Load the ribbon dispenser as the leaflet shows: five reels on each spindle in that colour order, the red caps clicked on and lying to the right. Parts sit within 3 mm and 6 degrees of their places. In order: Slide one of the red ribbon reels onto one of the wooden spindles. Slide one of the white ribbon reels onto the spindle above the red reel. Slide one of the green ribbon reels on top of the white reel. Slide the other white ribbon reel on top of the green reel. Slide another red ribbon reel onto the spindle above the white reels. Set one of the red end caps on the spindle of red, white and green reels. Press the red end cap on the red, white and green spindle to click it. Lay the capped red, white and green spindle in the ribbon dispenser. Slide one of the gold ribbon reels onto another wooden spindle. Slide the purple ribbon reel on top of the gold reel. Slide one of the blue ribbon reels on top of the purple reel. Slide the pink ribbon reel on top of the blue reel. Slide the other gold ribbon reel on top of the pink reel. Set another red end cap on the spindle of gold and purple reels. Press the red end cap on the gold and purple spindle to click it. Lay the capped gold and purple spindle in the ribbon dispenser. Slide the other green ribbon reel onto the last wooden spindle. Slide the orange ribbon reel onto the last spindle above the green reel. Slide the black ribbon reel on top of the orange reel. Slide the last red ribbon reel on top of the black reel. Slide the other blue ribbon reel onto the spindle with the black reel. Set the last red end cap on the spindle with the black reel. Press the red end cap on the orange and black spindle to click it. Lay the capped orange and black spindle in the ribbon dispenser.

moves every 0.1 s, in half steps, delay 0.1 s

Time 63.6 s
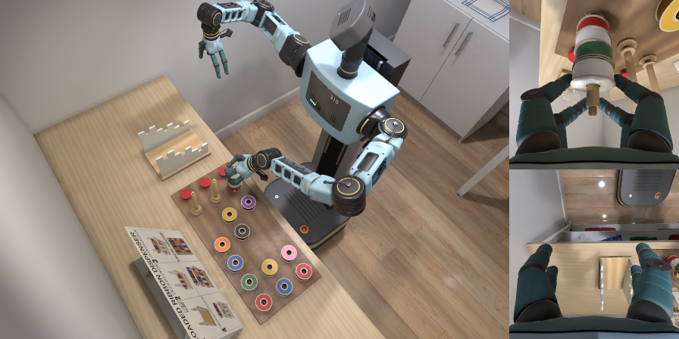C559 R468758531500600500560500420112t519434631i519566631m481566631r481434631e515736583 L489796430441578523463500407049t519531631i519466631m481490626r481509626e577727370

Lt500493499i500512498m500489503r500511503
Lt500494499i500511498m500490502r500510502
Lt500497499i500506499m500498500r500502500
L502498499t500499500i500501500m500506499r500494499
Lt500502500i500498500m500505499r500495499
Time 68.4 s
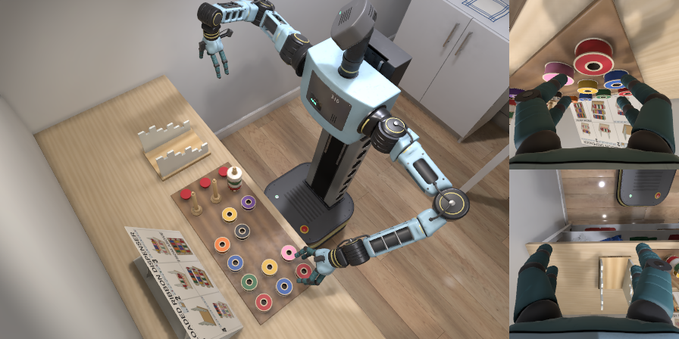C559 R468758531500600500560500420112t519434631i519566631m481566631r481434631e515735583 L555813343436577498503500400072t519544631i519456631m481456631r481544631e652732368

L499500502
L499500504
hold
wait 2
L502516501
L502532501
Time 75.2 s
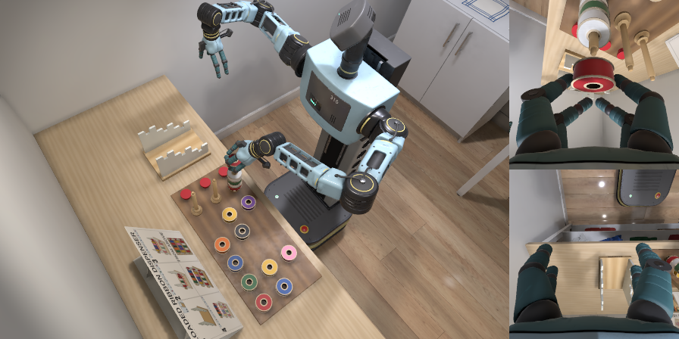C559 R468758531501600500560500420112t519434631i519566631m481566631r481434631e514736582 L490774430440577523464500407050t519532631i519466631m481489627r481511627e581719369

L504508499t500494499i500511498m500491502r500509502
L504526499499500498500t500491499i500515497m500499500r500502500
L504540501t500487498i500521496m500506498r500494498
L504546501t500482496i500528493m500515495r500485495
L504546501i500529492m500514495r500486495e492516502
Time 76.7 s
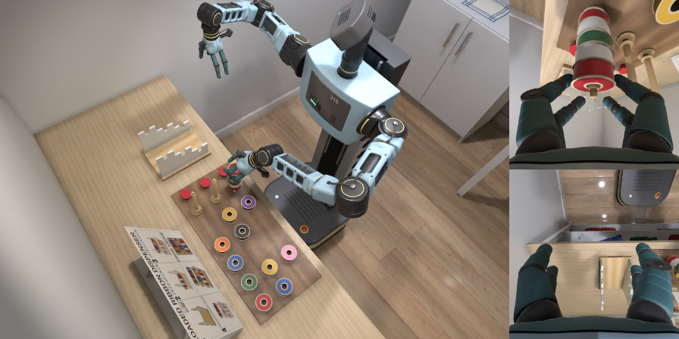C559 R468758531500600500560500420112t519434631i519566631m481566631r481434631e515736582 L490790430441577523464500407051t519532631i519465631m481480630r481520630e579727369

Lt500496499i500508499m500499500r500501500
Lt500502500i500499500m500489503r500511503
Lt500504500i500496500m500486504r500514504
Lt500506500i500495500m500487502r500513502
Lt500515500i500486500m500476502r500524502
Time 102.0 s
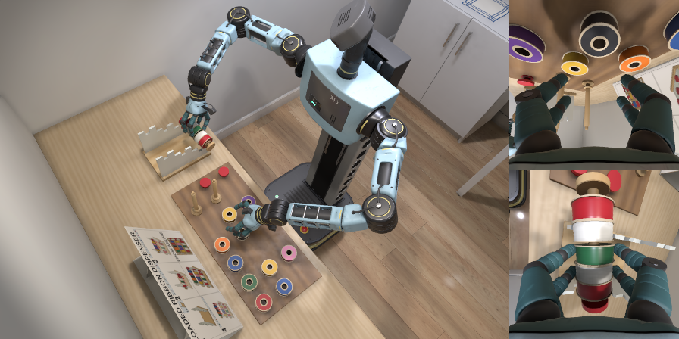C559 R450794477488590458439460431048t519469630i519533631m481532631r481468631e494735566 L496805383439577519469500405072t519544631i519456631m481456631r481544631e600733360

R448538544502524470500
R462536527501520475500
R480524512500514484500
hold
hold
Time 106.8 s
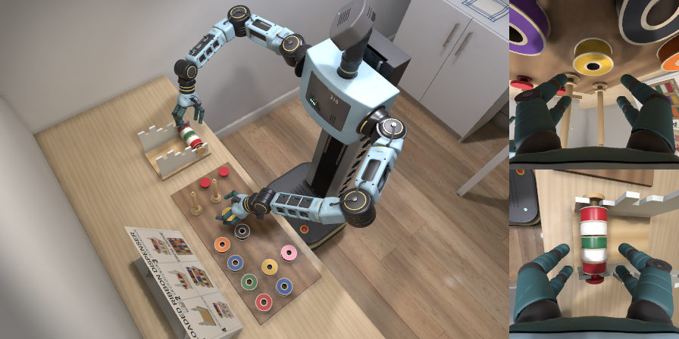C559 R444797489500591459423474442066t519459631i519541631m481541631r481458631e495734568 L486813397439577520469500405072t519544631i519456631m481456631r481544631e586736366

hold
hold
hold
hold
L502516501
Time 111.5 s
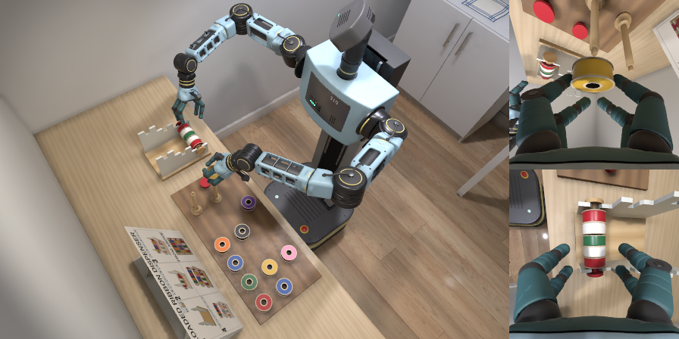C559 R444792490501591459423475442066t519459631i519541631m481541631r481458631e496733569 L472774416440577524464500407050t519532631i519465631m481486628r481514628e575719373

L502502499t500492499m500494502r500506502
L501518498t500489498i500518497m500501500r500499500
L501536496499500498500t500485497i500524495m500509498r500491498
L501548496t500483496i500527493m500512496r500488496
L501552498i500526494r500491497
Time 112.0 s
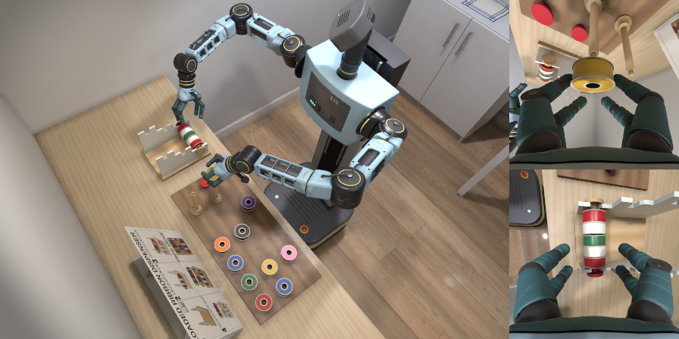C559 R444792490501591459423475442066t519459631i519541631m481541631r481458631e496733569 L472777416441577524464500407050t519532631i519465631m481483629r481517629e574721373

L504554499t500486497i500523495m500502499r500498499
L504560501t500489499i500519497m500495502r500505502
L504580501t500491499i500515498m500490503r500509503
L504598501t500492499i500513498m500490503r500510503e482542511
L504614499t500493499i500512498m500491502r500508502
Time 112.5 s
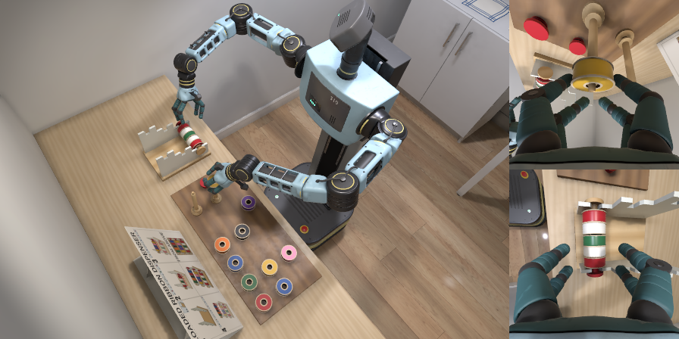C559 R445792490501591459423475442066t519459631i519541631m481541631r481458631e496733569 L472791416441577523463501407051t519532631i519465632m481484629r481516629e573726374

L504616499t500491499i500514498m500497501r500503501
R504498499 L504604499t500488498i500519497m500504499r500497499
L504584501t500485497i500525495m500510497r500490497
L504552501t500484496i500526494m500511496r500490496
L504526501t500485497i500523495m500506498r500494498
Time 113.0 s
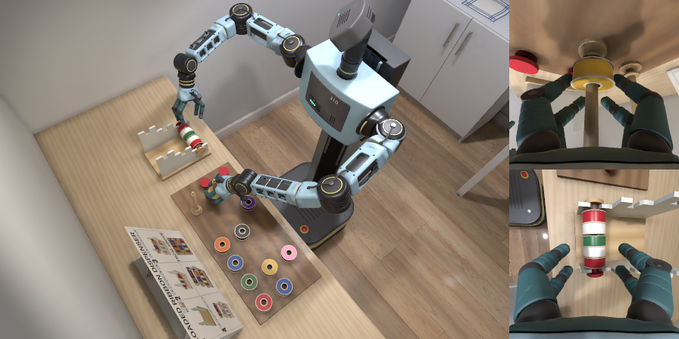C559 R445792490501591459423475442066t519459631i519541631m481541631r481458631e496733569 L472812416441577524463501407050t519532631i519465632m481484628r481516628e570737377

Lt500487497i500520495m500499500r500501500
Lt500490498i500517497m500494502r500506502
Lt500492499i500514498m500491503r500508503
Lt500493499i500513498m500492502r500508502
Lt500496499i500507499m500498500r500501500
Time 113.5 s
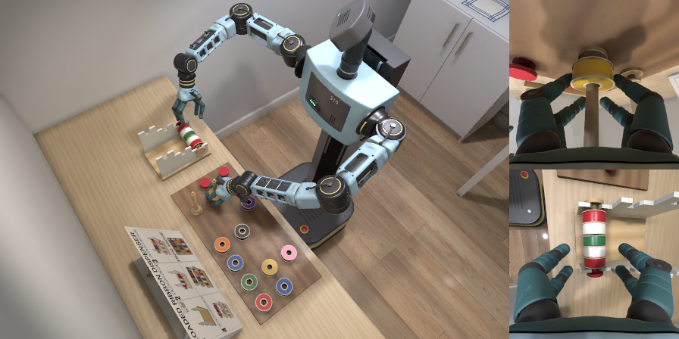C559 R445792490501591459423475442066t519459631i519541631m481541631r481458631e496733569 L472814416441577523464500407051t519532631i519465631m481482629r481518629e569739378

Lt500499500i500501500m500505498r500495498
Lt500502500i500498500m500504499r500497499
Lt500504500i500496500m500500499r500500499
Lt500510500i500490500m500484502r500516502
Lt500514500i500485500m500476503r500524503
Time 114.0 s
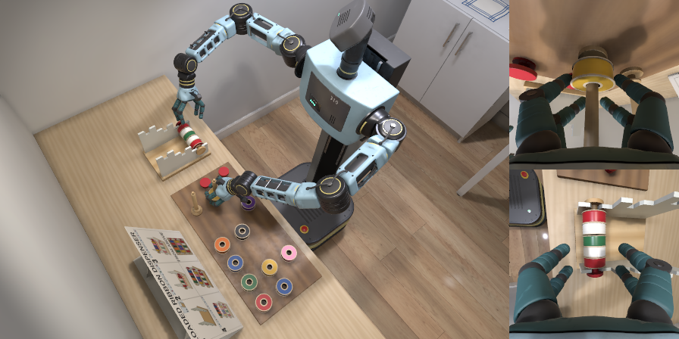C559 R445792490501591459423475442066t519459631i519541631m481541631r481458631e496733569 L472814416441577523464500407056t519534631i519463631m481483628r481517628e569739378

Lt500508500i500491500m500477503r500523503
Li500499499m500484501r500516501
Li500504499
Lt500499500r500504500
Li500502500m500498500
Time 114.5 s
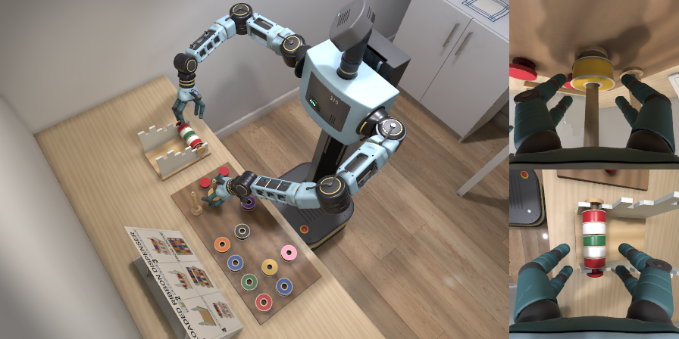C559 R445792490501591459423475442066t519459631i519541631m481541631r481458631e496733569 L472814416441577523464500407073t519545631i519455631m481457631r481542631e569739378

L504496499
L517492495m500499500r500501500
L540482489
L564478484501498502500
L583476483501496502500
L586482487501494502500
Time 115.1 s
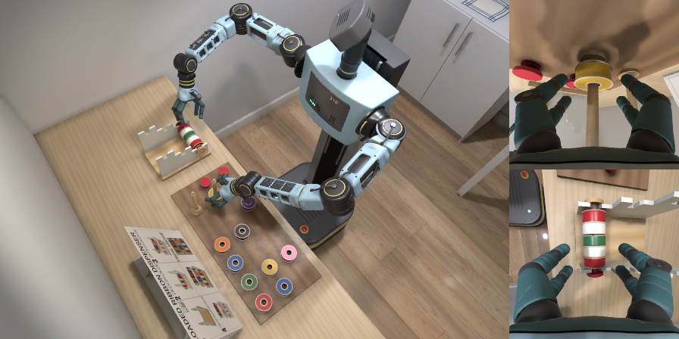C559 R444792490501591459423475442066t519459631i519541631m481541631r481458631e496733569 L475813415441577523464500407072t519544631i519456631m481456631r481543631e573737374

L576488491500494500500e556486464
L573498494
L584506495500496500500
L590512496500496500500
L585514493
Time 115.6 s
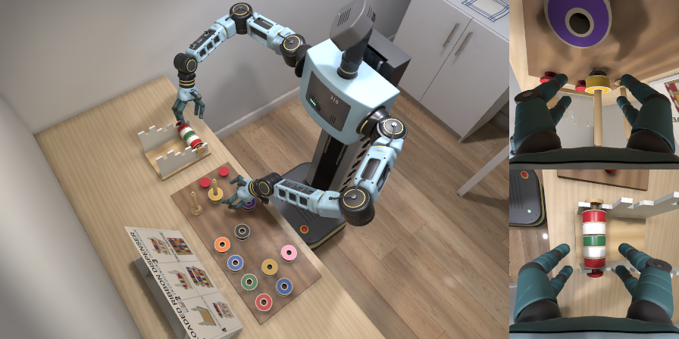C559 R445792490501591459423475442066t519459631i519541631m481541631r481458631e496733569 L492810412439577521468500405072t519544631i519456631m481456631r481544631e586735366

L563512495
L536508496
hold
hold
hold
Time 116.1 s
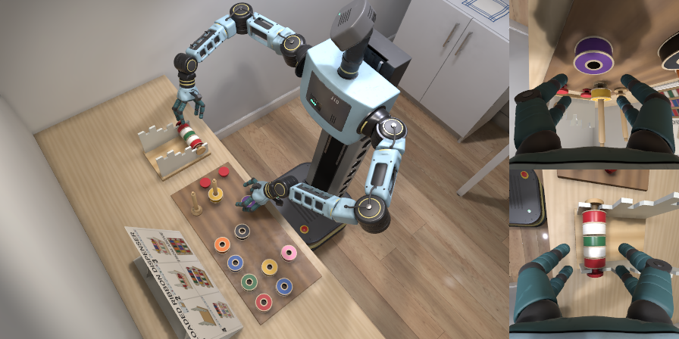C559 R445792490501591459423475442066t519459631i519541631m481541631r481458631e496733569 L504812411439577520469500405072t519544631i519456631m481456631r481544631e596738362

hold
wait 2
L502516499e496504501
L502534499e491514505
L504542499
L504540499
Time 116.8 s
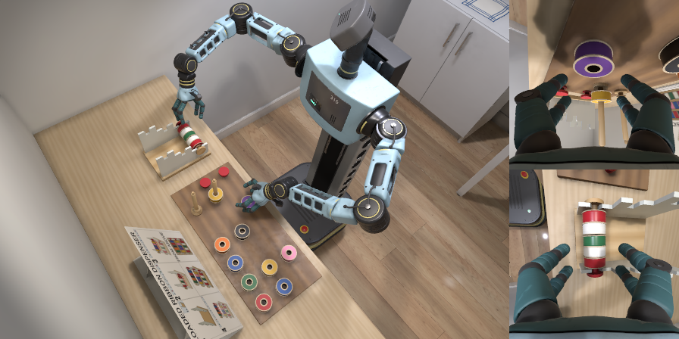C559 R445792490501591459423475442066t519459631i519541631m481541631r481458631e496733569 L504815411439577520469500405072t519544631i519456631m481456631r481544631e595739362

L504526501
hold
hold
L502500499
hold
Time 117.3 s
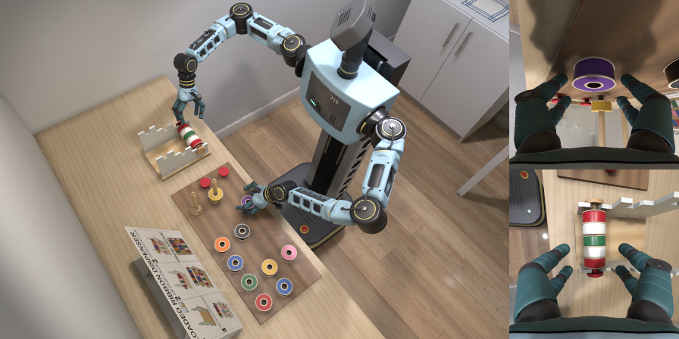C559 R445792490501591459423475442066t519459631i519541631m481541631r481458631e496733569 L504820411439577520469500405072t519544631i519456631m481456631r481544631e595742363

hold
Lt500489500i500512500m500512500r500488500
hold
Lt500489500i500512500m500512500r500488500
Lt500499500i500502500m500502500r500498500
Lt500492498i500513498m500512498r500488498
Lt500483496i500526494m500523494r500477494
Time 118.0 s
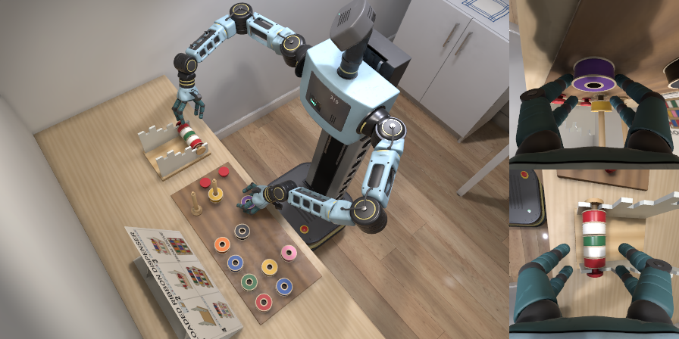C559 R445792490501591459423475442066t519459631i519541631m481541631r481458631e496733569 L504820411439577520469500405054t519535632i519465631m481468631r481532631e595742363

Lt500477494i500534489m500531489r500469489
Lm500524491r500476491
L502484499t500475493i500537487m500517493r500484493
L498454501t500478495i500532490m500503500r500497500
L490420503t500482497i500527494m500497503r500503503e495448495
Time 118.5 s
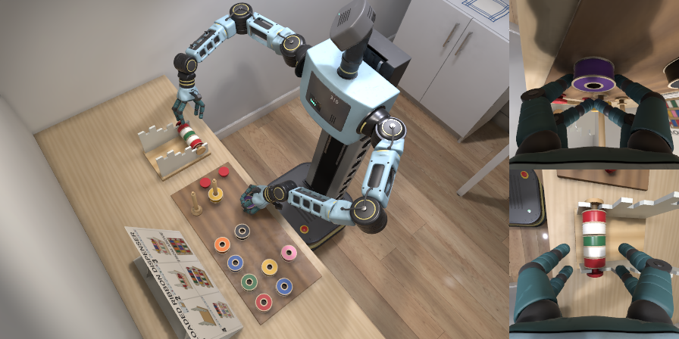C559 R445792490501591459423475442066t519459631i519541631m481541631r481458631e496733569 L504820411439577520469500405049t519532630i519467631m481494623r481506623e595742363

L479390506500502500500t500485498i500523495m500493504r500506504e485424498
Re498500501 L466380505500504500500t500488499i500519497m500491504r500509504e480416502
L460384507500506500500t500491499i500515497m500489503r500511503e479424506
L460402507t500492499i500513498m500489503r500511503e476438511
L466422505502504499500t500493499i500512498r500509502
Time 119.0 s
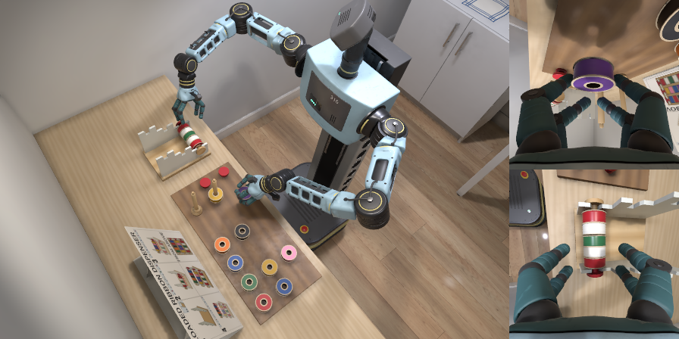C559 R445792490501591459423475442066t519459631i519541631m481541631r481458631e496732569 L500802411439577520468499405050t519532631i519466631m481488627r481512628e593729362

L461430509502504499500t500490498i500516497m500498500r500502500
L449424510500504500500t500486498i500523496m500507498r500493498
L427416512501504502500t500481496i500529492m500515495r500485495
L407416516501504502500i500530492m500514495r500486495
L403430517t500482496i500528493m500507497r500492497
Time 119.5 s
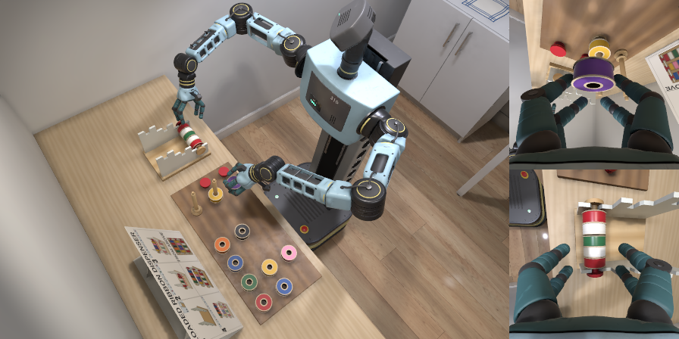C559 R445792490501591459423475442066t519459631i519541631m481541631r481458631e496733569 L489783413440577522465500406050t519532631i519466631m481485628r481515628e587720366

L413450516t500486497i500523495m500497501r500503501
L439470511t500489498i500518496m500490503r500510503
L467486507t500492499i500515498m500488504r500512504
Lt500493499i500512498m500489503r500511503
Lt500492499i500514498m500495502r500505502
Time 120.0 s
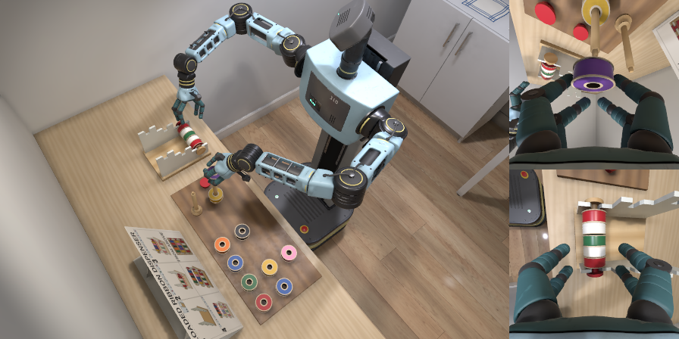C559 R444792490501591459423475442066t519459631i519541631m481541631r481458631e496733569 L473774416441577524463500407050t519532631i519466631m481487627r481513627e575719373

Lt500488498i500520496m500503499r500497499
Lt500483496i500527493m500512496r500488496
Lt500481496i500529492m500513495r500487495
Lt500482496i500528493m500509497r500491497
Lt500485497i500524494m500501500r500499500
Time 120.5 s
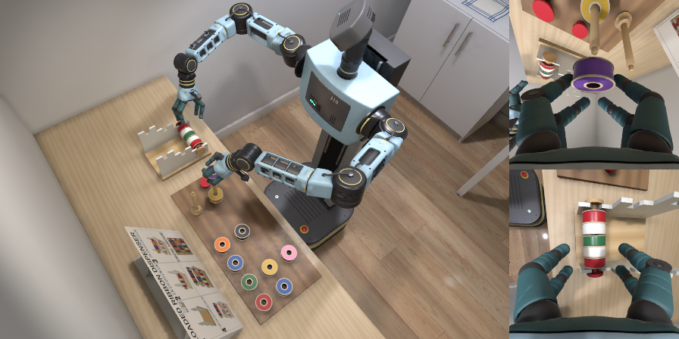C559 R445792490501591459423475442066t519459631i519541631m481541631r481458631e496733569 L472774416440577523464500407050t519532631i519466631m481489626r481512627e575719373

Lt500488498i500520496m500493503r500507503
Lt500491499i500516497m500489504r500511504
Lt500493499i500513498m500488504r500512504
L504502499t500493499i500512498m500491502r500509502
L503516497499500498500t500491499i500515498m500497501r500503501
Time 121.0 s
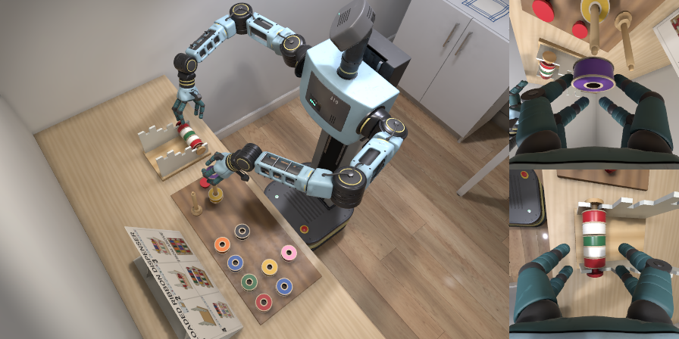C559 R445792490501591459423475442066t519459631i519541631m481541631r481458631e496733569 L472774416440577523464500407051t519533631i519466631m481483629r481517629e575719373

L505534495t500487498i500521496m500506498r500494498
L505544495t500482496i500528492m500514495r500486495
L505546496t500481496i500529492m500514495r500486495
L504546499t500482496i500527493m500508497r500492497e491514505
L504548501500500500500t500485497i500523495m500499501r500502501
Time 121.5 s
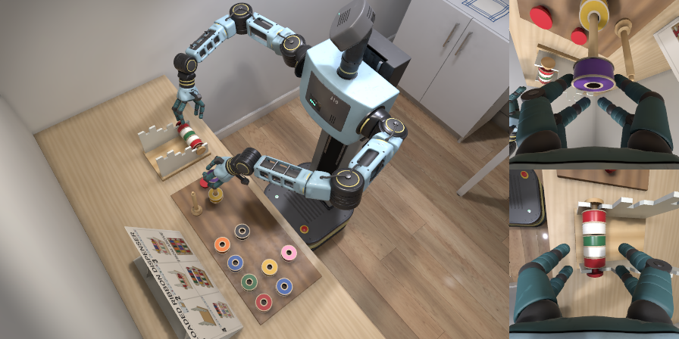C559 R445792490501591459423475442066t519459631i519541631m481541631r481458631e496733569 L472780416441577523464500407050t519532631i519466631m481489626r481511626e574722373

L504564501t500489498i500518496m500492503r500508503
L504580501t500491499i500515498m500488504r500512504
L504594499t500493499i500512498m500488503r500511503
L504600499r500508502
L504590499t500490498i500517497m500499500r500501500
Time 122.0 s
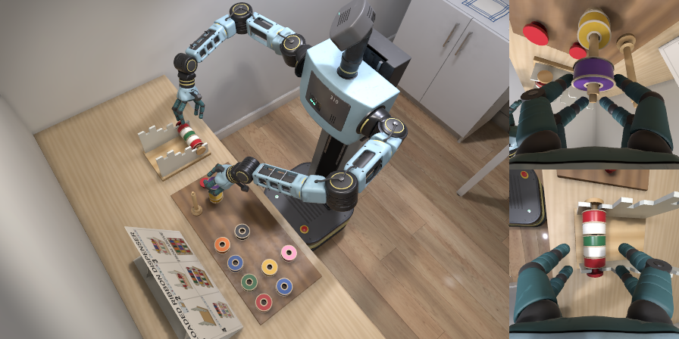C559 R445792490501591459423475442066t519459631i519541631m481541631r481458631e496732569 L472794416441577523463500407051t519533631i519466631m481483629r481518629e572728374

L504572501t500485497i500523495m500508498r500492498
L504544501t500480495i500530491m500516494r500484494
Li500531492
Lt500483496i500528492m500507497r500493497
Lt500487498i500523495m500496502r500504502
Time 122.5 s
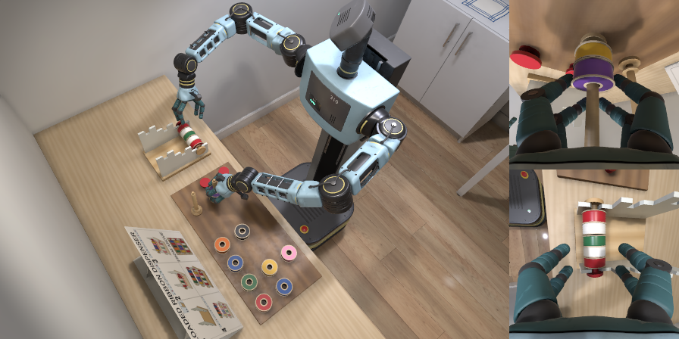C559 R445792490501591459423475442066t519459631i519541631m481541631r481458631e496732569 L472808416441577523464501407049t519532631i519466631m481491625r481509626e570735376

Lt500490498i500518496m500490504r500510504
Lt500492499i500515497m500488504r500512504
Lt500496500i500508499m500497501r500503501
Lt500499500i500501500m500507497r500493497
Lt500501500i500498500m500506497r500494497
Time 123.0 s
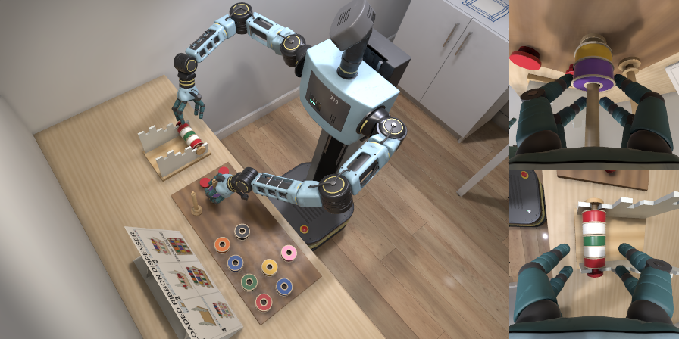C559 R445792490501591459423475442066t519459631i519541631m481541631r481458631e496732569 L472808416441577523464500407051t519533631i519466631m481483628r481517629e570735376

Lt500503500i500496500m500502498r500498498
Lt500510500i500490500m500484503r500516503
Lt500517500i500484500m500472505r500528505
Lt500510500i500490500m500472505r500528505
Lt500502499i500498499m500480502r500520502
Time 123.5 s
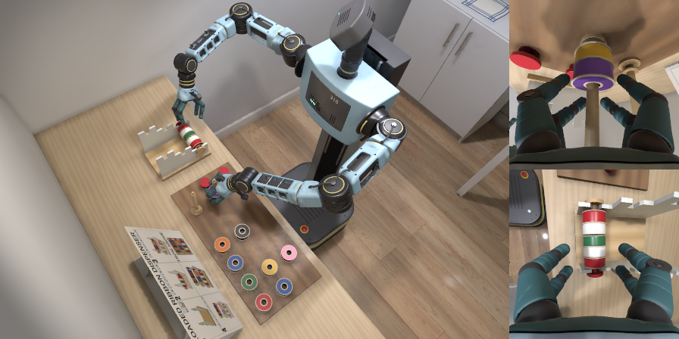C559 R445792490501591459423475442066t519459631i519541631m481541631r481458631e496732569 L472808416441577523464500407069t519542632i519457631m481478628r481522629e570735376

Li500504500m500489501r500511501
Lt500497500i500504500m500494500r500506500
hold
L502498499
L515496494
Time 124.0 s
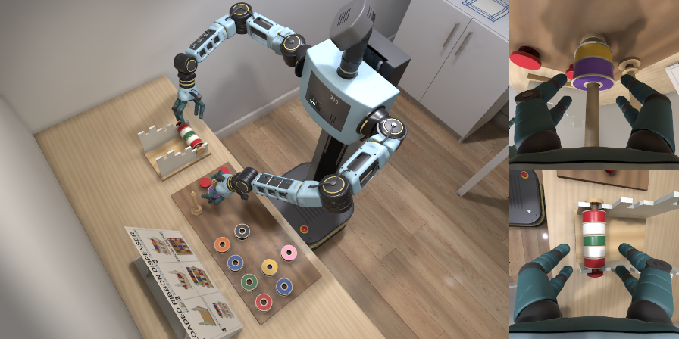C559 R445792490501591459423475442066t519459631i519541631m481541631r481458631e496732569 L472808416441577523464500407073t519544631i519455631m481457631r481543631e570735376

L537492483500498500500m500499500r500501500
L563486464500496500500e549478459
L581482440500494500500e572472447
L583484417500490500500e582472446
L571486397500486500500e580478453
